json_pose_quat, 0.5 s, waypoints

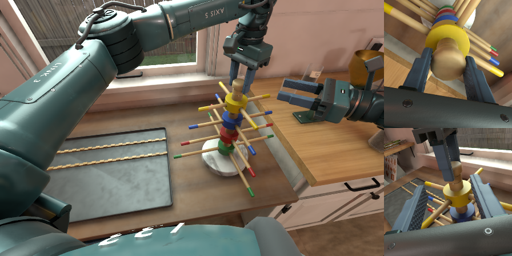R 542 -55 375, 19 98 -7, 98 -19 0, 56. L 570 61 348, 1 0 -100, 55 83 0, 40. Base. Head 21 45. Camera 105 29 619, 66 25 -71, 36 -93 0
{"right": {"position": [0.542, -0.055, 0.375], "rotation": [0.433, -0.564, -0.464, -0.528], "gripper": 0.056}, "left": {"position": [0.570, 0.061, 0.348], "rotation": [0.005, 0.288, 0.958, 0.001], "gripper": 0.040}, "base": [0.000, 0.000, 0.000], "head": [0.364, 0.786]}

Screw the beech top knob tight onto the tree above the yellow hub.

{"right": {"position": [0.542, -0.054, 0.375], "rotation": [0.433, -0.564, -0.463, -0.529]}, "left": {"position": [0.570, 0.061, 0.347], "rotation": [0.007, 0.287, 0.958, 0.005], "gripper": 0.052}, "head": [0.361, 0.785]}
